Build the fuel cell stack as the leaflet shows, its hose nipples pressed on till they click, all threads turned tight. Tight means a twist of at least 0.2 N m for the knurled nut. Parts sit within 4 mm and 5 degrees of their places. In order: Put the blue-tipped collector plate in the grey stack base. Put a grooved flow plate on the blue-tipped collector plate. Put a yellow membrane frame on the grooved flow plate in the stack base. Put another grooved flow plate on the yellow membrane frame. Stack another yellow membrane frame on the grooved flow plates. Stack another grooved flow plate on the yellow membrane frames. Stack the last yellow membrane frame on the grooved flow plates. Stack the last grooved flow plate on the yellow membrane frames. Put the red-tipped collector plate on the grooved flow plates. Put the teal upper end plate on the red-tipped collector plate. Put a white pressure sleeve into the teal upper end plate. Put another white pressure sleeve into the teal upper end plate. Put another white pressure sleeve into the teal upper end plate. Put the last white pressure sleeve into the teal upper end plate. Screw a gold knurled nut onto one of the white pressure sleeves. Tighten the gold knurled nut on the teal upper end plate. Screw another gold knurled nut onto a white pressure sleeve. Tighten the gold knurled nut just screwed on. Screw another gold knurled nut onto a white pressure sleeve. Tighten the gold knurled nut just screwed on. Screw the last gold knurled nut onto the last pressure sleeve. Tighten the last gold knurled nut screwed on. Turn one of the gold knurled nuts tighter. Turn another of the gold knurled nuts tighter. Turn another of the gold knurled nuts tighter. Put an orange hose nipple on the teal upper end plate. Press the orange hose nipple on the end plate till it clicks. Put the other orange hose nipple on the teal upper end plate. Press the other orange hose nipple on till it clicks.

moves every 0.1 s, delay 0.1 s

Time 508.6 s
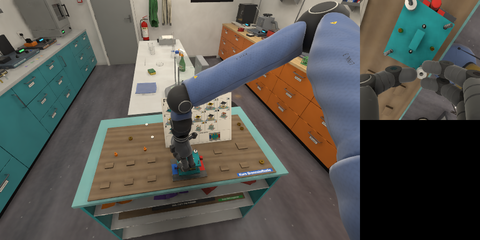C542 R502654347500600500558500419006t500484658i515512660m485512660e595519368 E496542

hold
R499503499
R499508499
R499511499
R499511499
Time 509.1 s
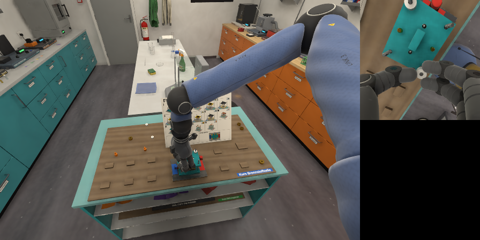C542 R502656347500600500558500419006t500484658i515512660m485512660e595521369 E496542

R499508499
R499504498
R499501498
hold
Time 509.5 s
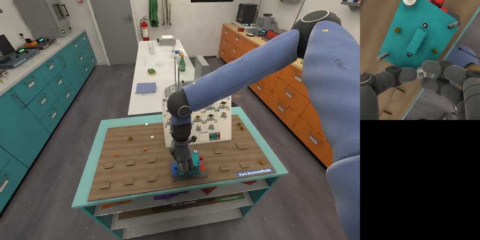C542 R502660347500600500558500419006t500484658i515512660m485512660e594524369 E496542

hold
Rt500501500
Ri500499500m500499500
Rt500499500i500501500m500501500
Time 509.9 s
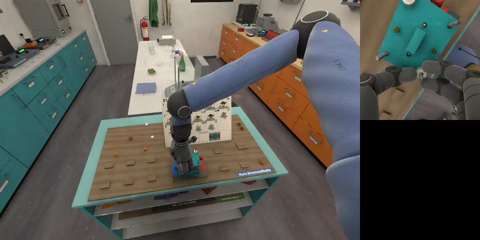C542 R502660347500600500558500419006t500483659i515512660m485512660e594524370 E496542

Rt500498500i500502500m500503500
Rt500496500i500504500m500504500
Rt500495500i500505500m500505500
Rt500493500i500509500m500509500
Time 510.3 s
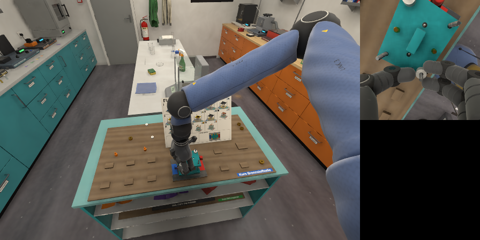C542 R502660347500600500558500419012t500481659i515515660m485515660e594524370 E496542

Rt500495500m500508500
hold
hold
Ri500501500
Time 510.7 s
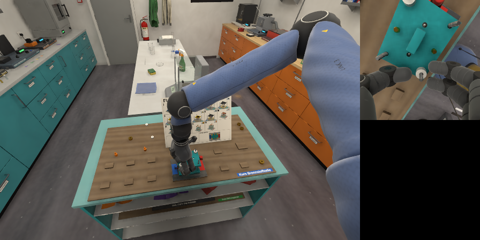C542 R502660347500600500558500419026t500475659i515523660m485523660e594524370 E496542

hold
R499498499
R499493499e503494498
R498485500e503487496
R494477503
R487474509
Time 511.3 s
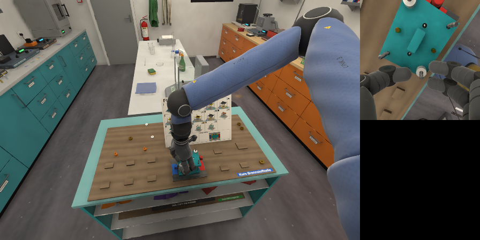C542 R502657347500600500558500419026t500475659i515523660m485523660e594521369 E496542

R475481521
R463491531
R457501536e465504509
R456505537e463506509
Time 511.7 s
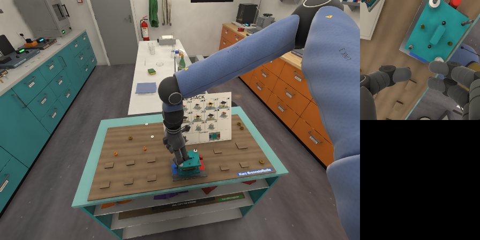C542 R492649355500600500558500419026t500475659i515523660m485523660e587516370 E496542

R457507537e463509508
R457507536e463511507
R457507536e461511506
R457507537
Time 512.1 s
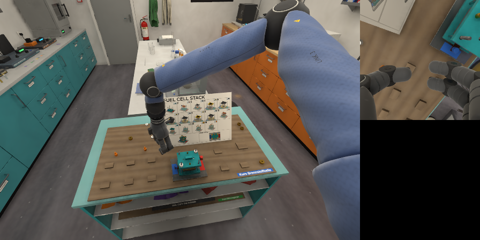C542 R474652371500600499558499419026t500475659i515523660m485523660e571519372 E496542

R460507539
R463507542
R469507546
R475508550e466511500
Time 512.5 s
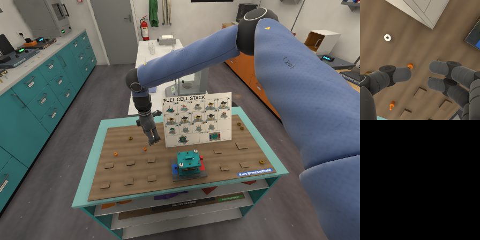C542 R457656387500600499558499419026t500475659i515523660m485523660e554524373 E496542

R482509553
R488511551
R499521535
R510531517
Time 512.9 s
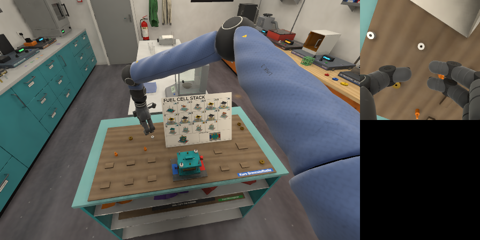C542 R448660409500600498558499419026t500475659i515523660m485523660e541528373 E496542

R515532501
R514527493
R509519491
R505512493
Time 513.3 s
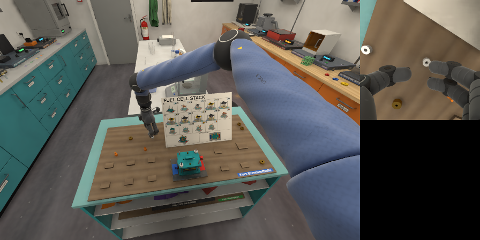C542 R453673412500600499558500419026t500475659i515523660m485523660e543537374 E496542

R502505497
R500501499
hold
hold
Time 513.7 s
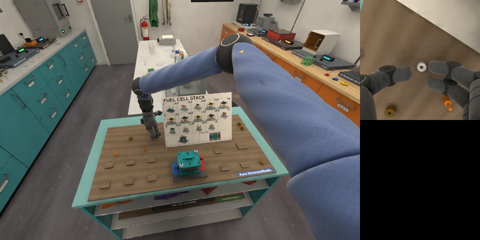C542 R454676411500600500558500419026t500475659i515523660m485523660e545539375 E496542

hold
hold
hold
R499498499
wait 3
R499503498
R500508498500500499500
R500512498
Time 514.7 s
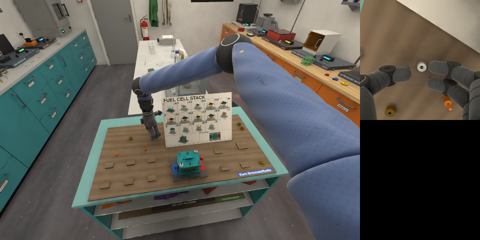C542 R454677411500600500558500419026t500475659i515523660m485523660e545539375 E496542

R499512499
R499511499
R500508498
R500503498
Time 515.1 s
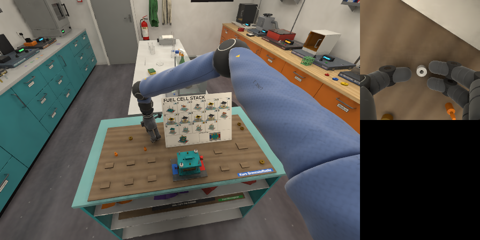C542 R454682410500600500558499419026t500475659i515523660m485523660e543543375 E496542

hold
hold
Rt500505500i500496500m500496500
Rt500506500i500495500m500495500
R499499500i500495500
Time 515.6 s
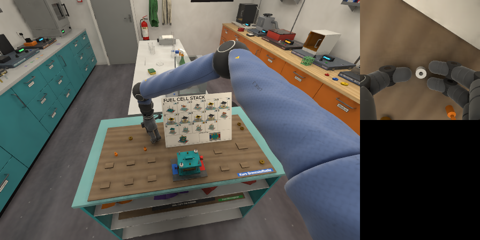C542 R454683410500600500558500419025t500475659i515523660m485523660e543543375 E496542

Rt500504500i500495500m500495500
Ri500495500m500495500
R500499499t500503500i500495500m500495500
Rt500503500i500495500m500495500
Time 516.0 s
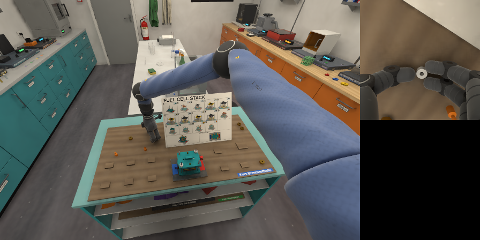C542 R454683411500600500558500419013t500481659i515516660m485516660e543543375 E496542

Rt500504500i500495500m500495500
Rt500504500i500495500m500495500
Rt500500499i500499500m500499500
Rt500501498i500499498
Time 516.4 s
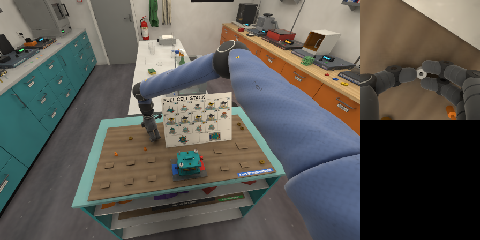C542 R454683411500600500558500419005t500484659i515512661m485511660e543543375 E496542

Rm500500499
Ri500499499
hold
hold
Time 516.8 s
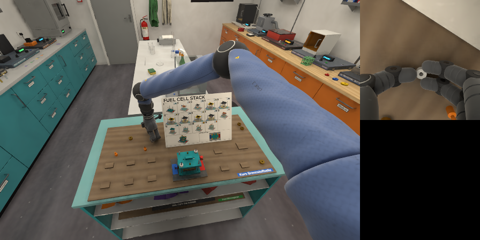C542 R455683411500600500558500419006t500483658i515512660m485512660e543543375 E496542

R498496500
R496491501
R493483504501503500500e493493499
R489476507500506500500e489489498
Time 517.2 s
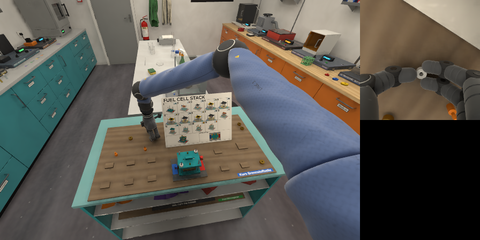C542 R454681411500600500558500418006t500483658i515512660m485512660e543543374 E496542

R485468507500510500500
R484465501500513500500
R491466481500516500500
R503475460500518500500
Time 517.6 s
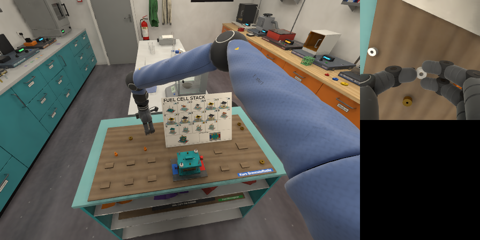C542 R448668413500600500544500410006t500483658i515512660m485512660e540537374 E496542

R514481451500519500500
R522483451500520500500
R529485455499520500500e539496501
R535485459499520500500e544496500
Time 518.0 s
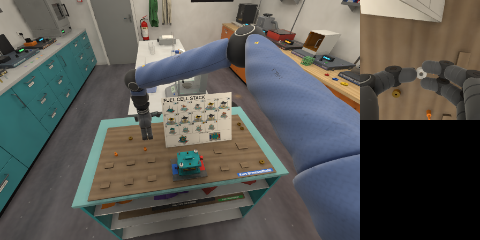C542 R455660393500600501517501401006t500483658i515512660m485512660e552533375 E496542

R540485464499520500500e546494498
R543485467499520500500e541479494
R544485468499519500500e541477492
R544484468499519499500e544485492
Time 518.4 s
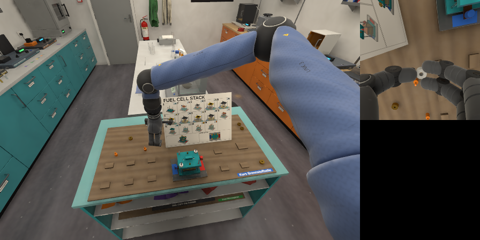C542 R472654379499600501488501401006t500483658i515512660m485512660e570528374 E496542

R543486469498520500500e545494491
R540488471498520500500
R535492475499517499500
R527496480499514499500
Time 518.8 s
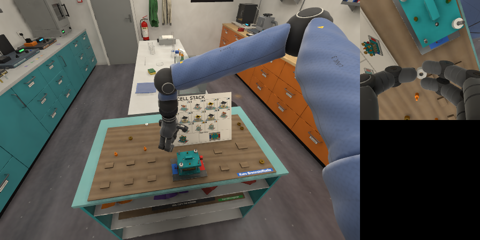C542 R490648368499600501461500408006t500483658i515512660m485512660e589522370 E496542

R515502488499511499500
R506505494499508500500
R502504497499504500500
R500501498
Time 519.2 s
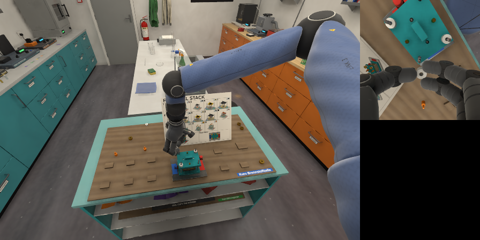C542 R496649364499600500448500415006t500483658i515512660m485512660e596524369 E496542

R499499498500500499500
R499499498
hold
R500499499
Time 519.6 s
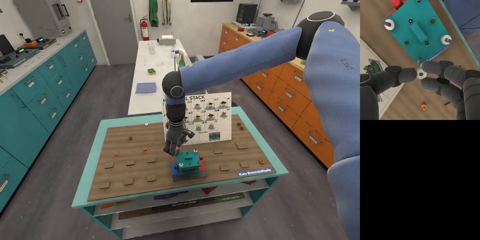C542 R496649363500600500447500415006t500483658i515512660m485512660e596524369 E496542

R503500499
R506501498
R506503497
R505505497
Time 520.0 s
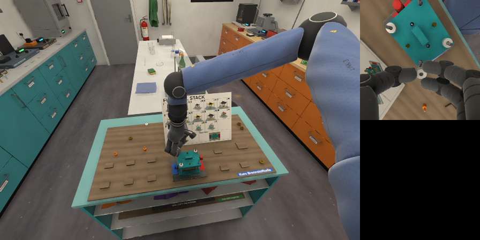C542 R498650363500600500447500415006t500483658i515512660m485512660e598525369 E496542

R502505498
R500504499
R499503500
R499503499
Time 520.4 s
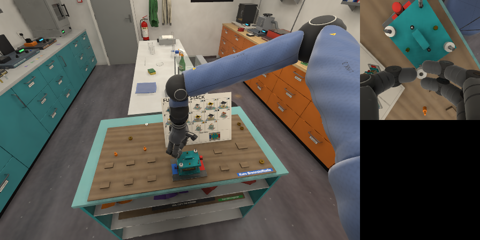C542 R499653363500600500447500415006t500483658i515512660m485512660e599526369 E496542

hold
Rt500501500i500498499m500498499
R499499499
hold
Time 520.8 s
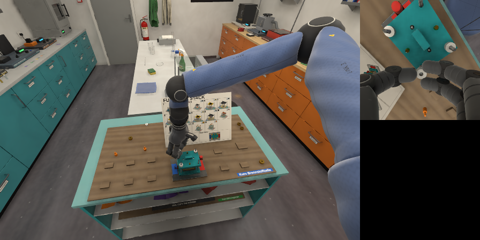C542 R499653363500600500447500415006t500483658i515512660m485511660e599527369 E496542

R499500499
R499503499
R499507499e501505501
R499511499e500506501
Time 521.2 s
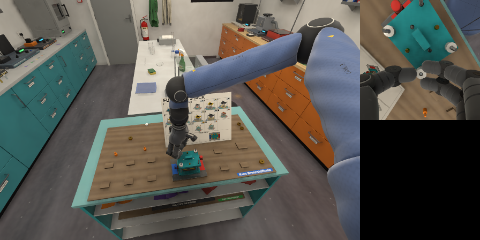C542 R499655363500600500447500415006t500483659i515512660m485511659e598528369 E496542

R499511499
R499508498
R499504499
hold
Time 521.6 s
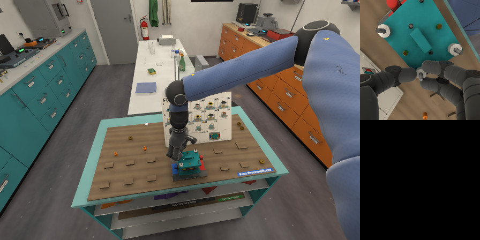C542 R499659363500600500447500415006t500483659i515512660m485511659e598530369 E496542

hold
hold
Rt500501500i500499500m500499500
Rt500501500i500499500m500499500
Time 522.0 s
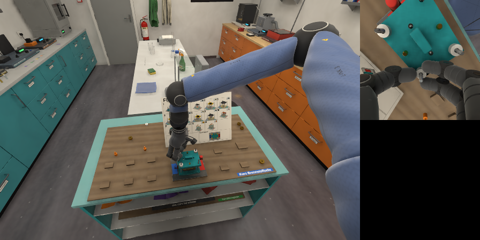C542 R499659363500600500447500415006t500483659i515512660m485511659e597530370 E496542

Rt500498500i500502500m500502500
Rt500497500i500503500m500503500
Rt500495500i500505500m500505500
Rt500492500i500509500m500510500
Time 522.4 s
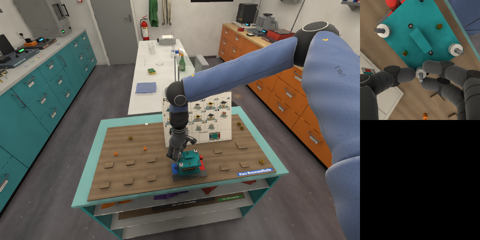C542 R499659363500600500447500415010t500481659i515514660m485513660e597530370 E496542

Ri500509500m500509500
Rt500495500m500507500
hold
Rt500499500
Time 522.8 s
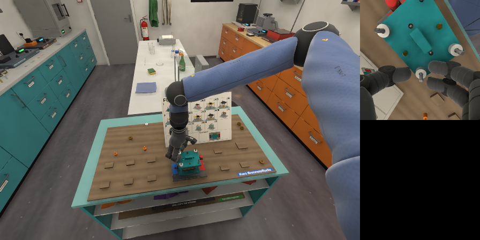C542 R499659363500600500447500415027t500473659i515523660m485523660e597530370 E496542

R499496499t500501500
R498490499t500502500
R492486503500501500500
R483485510500502500500
R471488517500503500500
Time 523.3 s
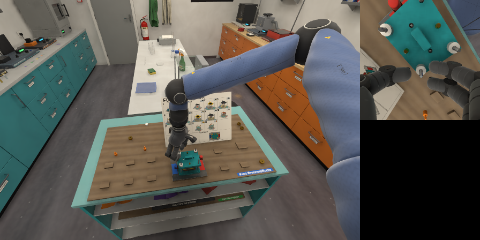C542 R498656364500600500447500415026t500475659i515523660m485523660e597528369 E496542

R462493523500504500500
R456497527500506500500e461500509
R455498528501507500500
R455498528501508500500
